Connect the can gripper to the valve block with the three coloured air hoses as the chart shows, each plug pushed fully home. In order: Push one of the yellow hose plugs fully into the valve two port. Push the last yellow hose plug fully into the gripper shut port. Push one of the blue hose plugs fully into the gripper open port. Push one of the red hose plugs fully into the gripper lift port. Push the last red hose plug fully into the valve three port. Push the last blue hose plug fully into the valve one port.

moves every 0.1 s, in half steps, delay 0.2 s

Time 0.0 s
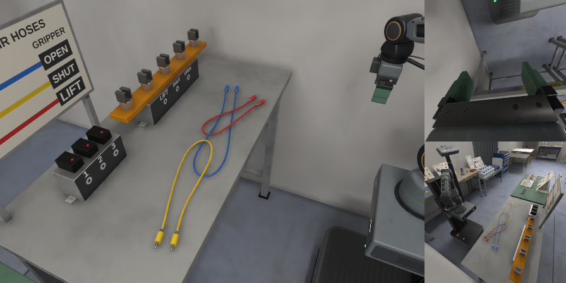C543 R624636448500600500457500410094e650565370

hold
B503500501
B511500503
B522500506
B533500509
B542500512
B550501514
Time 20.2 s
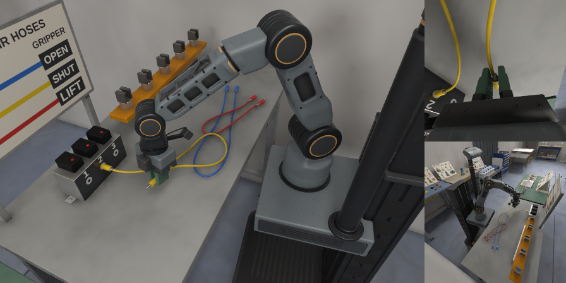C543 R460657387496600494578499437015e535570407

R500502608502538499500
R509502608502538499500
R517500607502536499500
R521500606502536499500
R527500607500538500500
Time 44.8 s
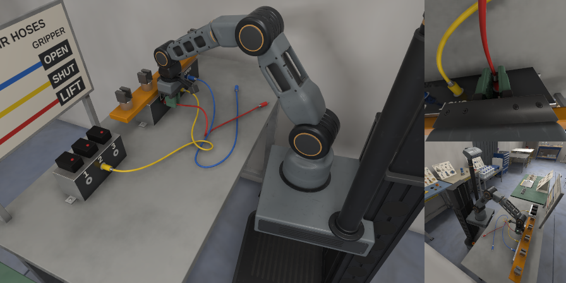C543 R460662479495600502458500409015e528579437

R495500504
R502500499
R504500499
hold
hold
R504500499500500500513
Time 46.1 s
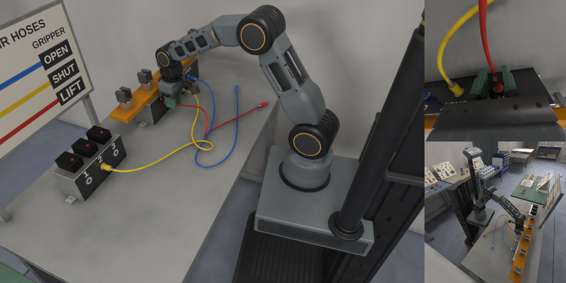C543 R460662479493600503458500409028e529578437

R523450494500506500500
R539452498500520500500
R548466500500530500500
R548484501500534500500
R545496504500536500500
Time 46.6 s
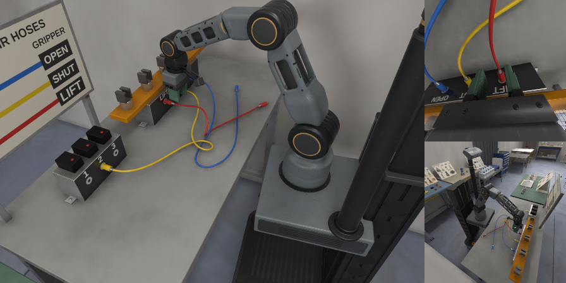C543 R467652478493600504449500414036e535574433

R545498504500536500500
R545498504499536498500
R545500504499536498500
R545500504500534500500
R545498504500534500500
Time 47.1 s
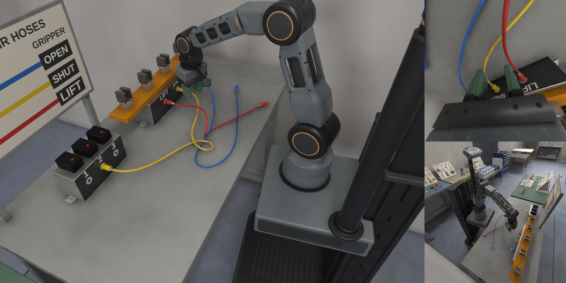C543 R480651479495600506423500436036e544569430

R545500504500536500500
R545500504500536500500
R547500504500536500500
R547500504499536498500
R545500504499536498500
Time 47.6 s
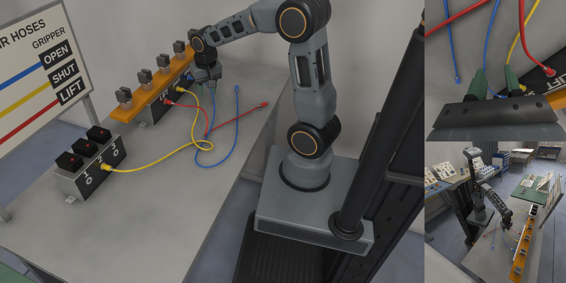C543 R492651480497600507406499466036e551567426

R545498504500536500500
R545498504500534500500
R545500504500534500500
R545500504500536500500
R545500504499536498500
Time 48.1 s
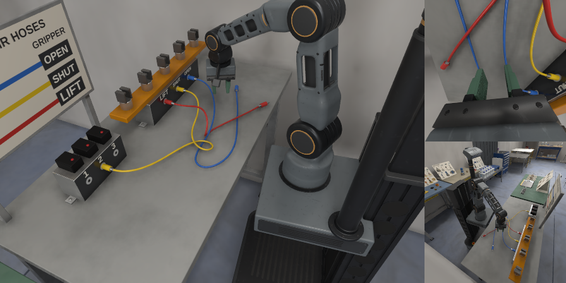C543 R505651482500600508400500499036e557565423

R547500504499536498500
R545500504500536500500
R547500504500534500500
R545498504500534500500
R545498504499536498500
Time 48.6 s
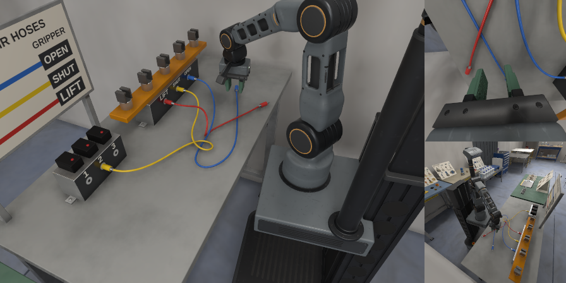C543 R517651483502600507406500534036e561564419

R545500504501536498500
R545500504502536499500
R546500502500536500500
R542500503500534500500
R536500503500530500500
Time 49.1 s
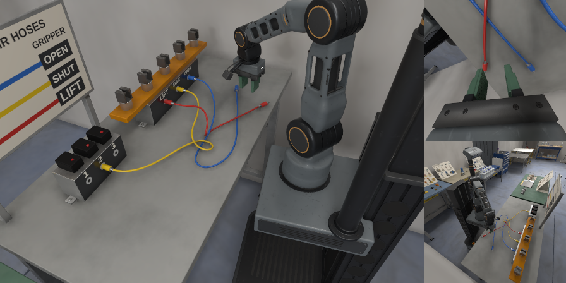C543 R530651484505600506423500564036e565564416

R530500502500522500500
R519500503499514498500
R511500501499508498500
R504500501500504500500
hold
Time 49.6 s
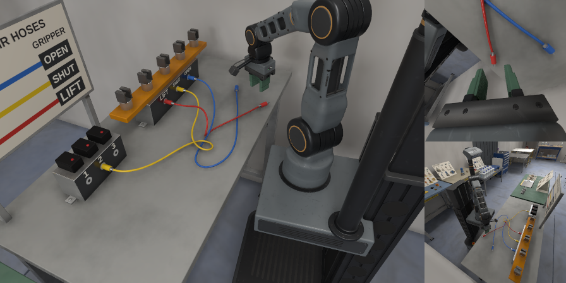C543 R538651485506600504439500579036e566564414

hold
hold
R501524498500504500500
R501550496499506502500
R502562493499508502500
R502560493499508502500
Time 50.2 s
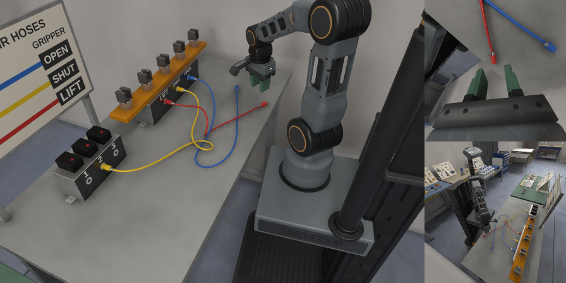C543 R539653485506600504441500580036e566564415

R501554496
R502546499
R502538499
R500532500
R498518501
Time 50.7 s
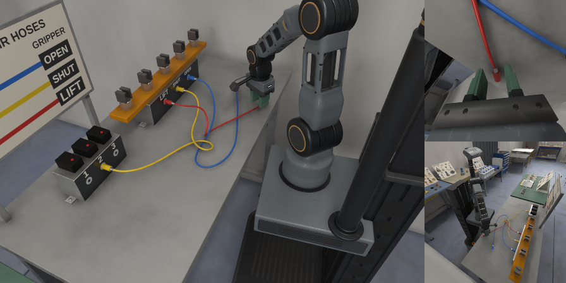C543 R539668484505600503445500583036e562565423

hold
hold
R500500500500502500465
hold
R500502500
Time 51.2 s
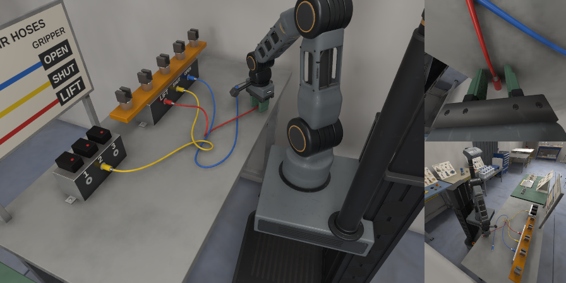C543 R539673484505600503445500583036e561565426

hold
hold
hold
hold
hold
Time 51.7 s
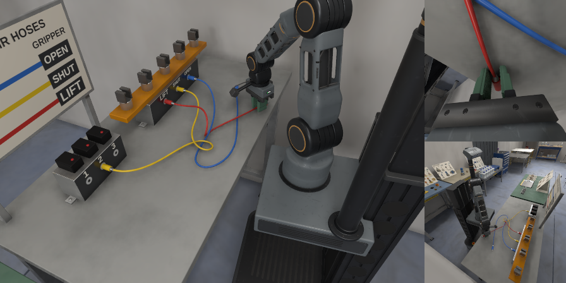C543 R539673484505600503445500584016e561565426

hold
hold
R497474497500492500500
R490446492500484500500
R476430482500474500500
R462432475500466500500
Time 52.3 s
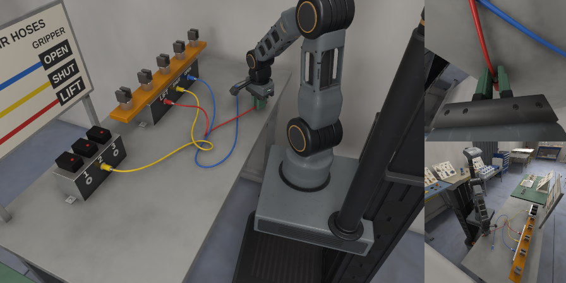C543 R538669483504600503442500581015e562565424

R451450466500464500500
R443470459500462500500
R438486457500462500500
R435496453498462501500
R434502454498462501500
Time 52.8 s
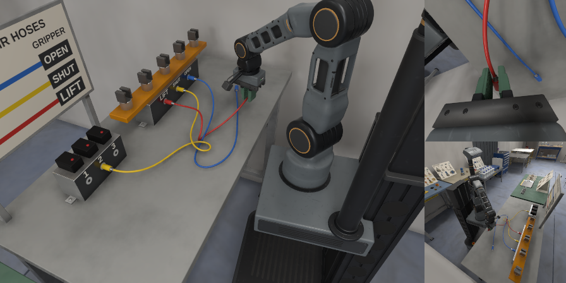C543 R526656474503600506419500558015e567564412

R434502454500462500500
R433502452500464500500
R433502452501464502500
R433502452501462502500
R433500452500462500500
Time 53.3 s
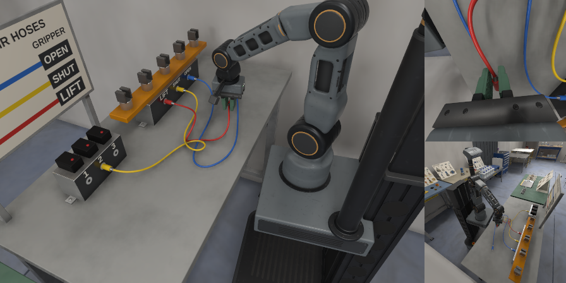C543 R509655461502600507404500526015e566564413

R432502454498462501500
R432502454499462502500
R433502452501462502500
R433502452500462500500
R433500452500464500500
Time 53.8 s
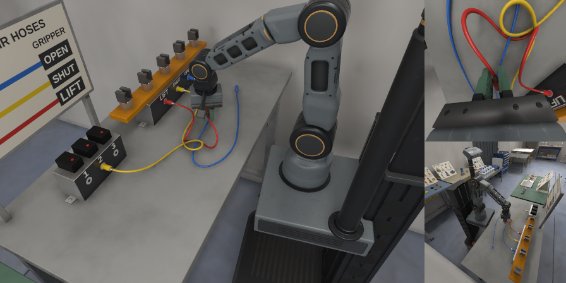C543 R490655448499600507401500490015e559564416

R434500454501464502500
R435502453501462502500
R434502454498462501500
R433500452498464501500
R435500451501464502500
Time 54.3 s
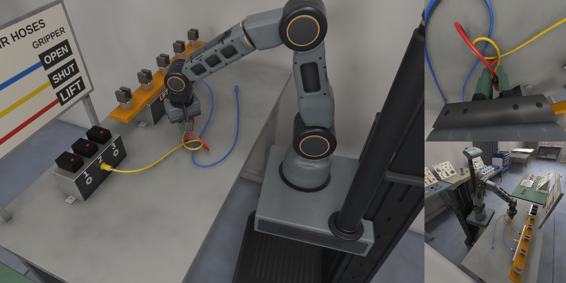C543 R472656435497600508411500455015e548566416

R435502453501462502500
R434502454501462502500
R432506454501464502500
R430510457501464502500
R430518463498466501500
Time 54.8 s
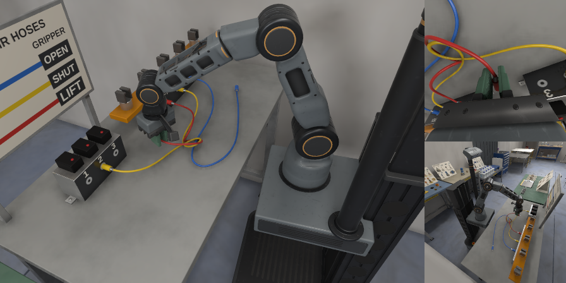C543 R454656422494600506432500427015e535570415

R433524468498468501500
R441526475501474502500
R454524482501482502500
R473516491498490501500
hold
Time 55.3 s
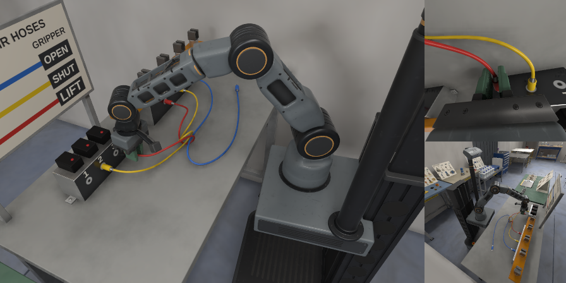C543 R436661412492600504456500410015e520579412

hold
hold
hold
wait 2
R493500504
R483500507
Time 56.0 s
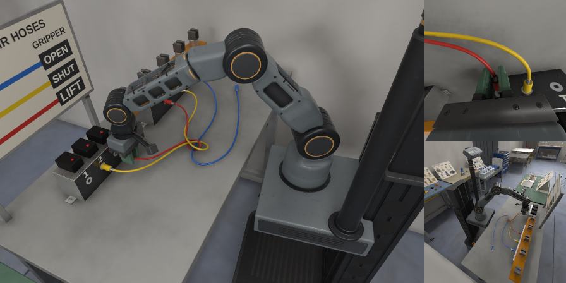C543 R434663412492600503459500409015e516582412

R480500510501500502500
R480498510
R476500511
R476500511
R478498510501500504500
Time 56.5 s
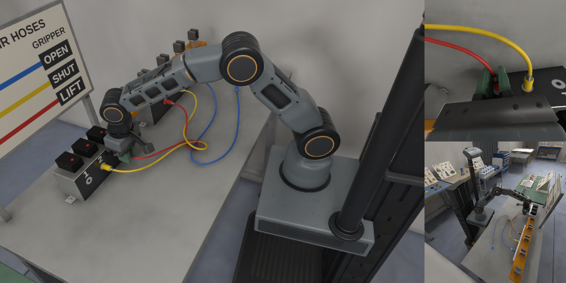C543 R431663413492600503459500409015e514584412

hold
hold
R494498502
R503498497
hold
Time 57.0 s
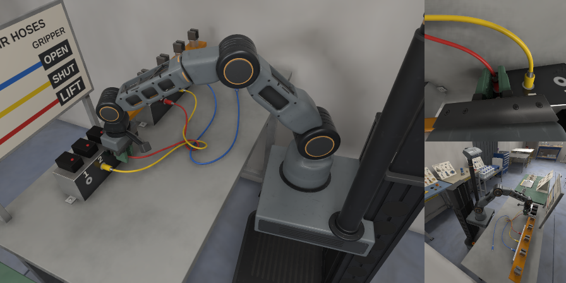C543 R430663414493600503459500409015e512586412

R504498499
hold
hold
R504498499502500499513
hold
hold
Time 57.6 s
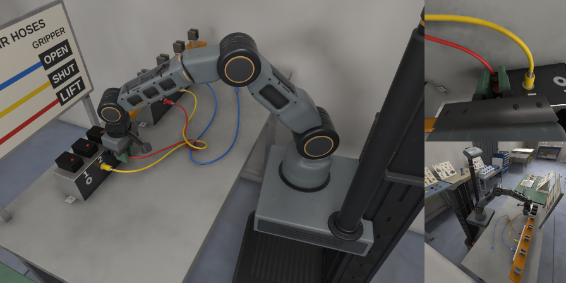C543 R430663414491600504459500409015e513585412

hold
hold
hold
R504486499500502500508
R509462495
R527448507500504500500
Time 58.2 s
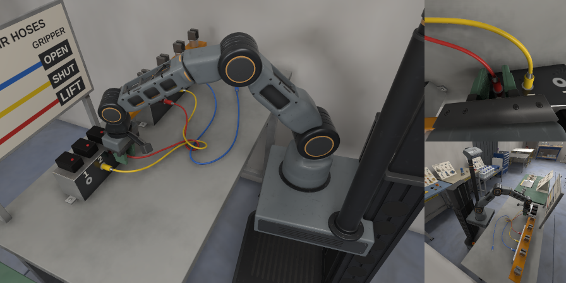C543 R430663413491600504459500409028e514584412

R548448532500512500500
R563464557498520501500
R569484572498526501500
R572496580499528498500
R572500582501528498500
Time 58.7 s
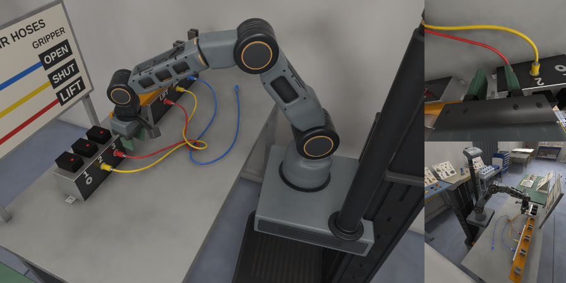C543 R440651420491599505451500413036e524576414

R573500584501528498500
R573500584500528500500
R573500584500528500500
R572500582499528498500
R572500582499528498500
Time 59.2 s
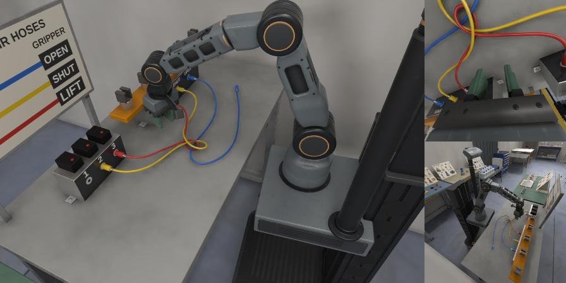C543 R460651442493600506429499429036e538569420

R574500583501528498500
R574500583501528498500
R573500584500528500500
R573500584500528500500
R573500584501528498500
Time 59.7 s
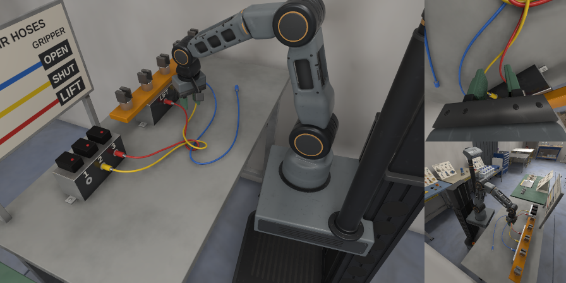C543 R480651465495600507413500451036e548567423

R573500584501528498500
R573500584499528498500
R574500583500528500500
R575500585502528499500
R570500582501526498500
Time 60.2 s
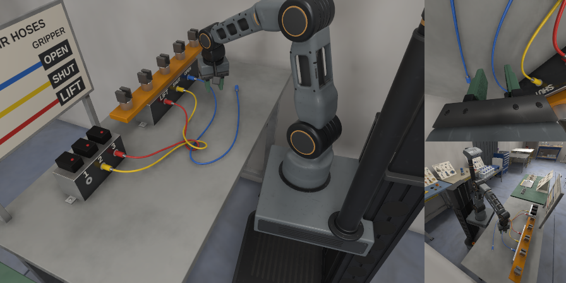C543 R499651488498600508403500475036e553567428

R564502574499524498500
R552500561500520500500
R539500543502514499500
R521500525501508498500
R507500511
